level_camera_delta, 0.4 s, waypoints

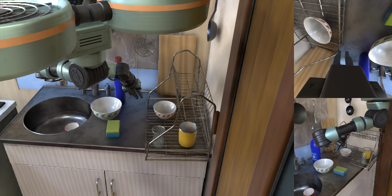R -39 678 1126, 26 81 52, -96 27 6, 13. Camera 809, 0 52 85, 100 0 0

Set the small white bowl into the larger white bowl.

R565522500495555501521
